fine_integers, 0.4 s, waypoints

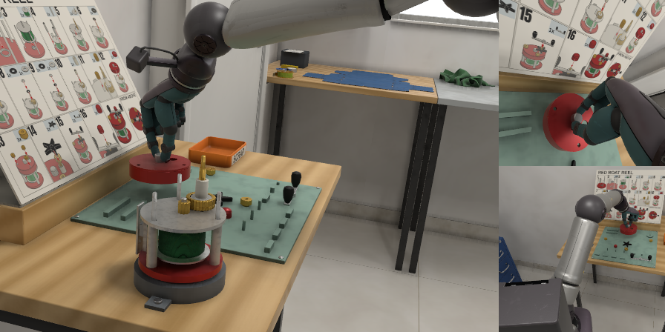R 642 -359 72, -4 -3 -100, 57 -82 0, 5, tips 15 32 124, 16 59 125, 6 45 63, -10 42 56, -22 42 51. Base. Camera 588 554 339, -10 -95 -29, -99 8 8
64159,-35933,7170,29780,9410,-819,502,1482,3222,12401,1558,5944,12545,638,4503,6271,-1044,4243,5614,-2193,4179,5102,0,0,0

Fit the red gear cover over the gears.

62008,-22462,15961,29794,9412,-841,0,1597,4648,11939,1770,4490,12042,633,4502,6256,-1026,4235,5619,-2140,4115,5108,2,8,3
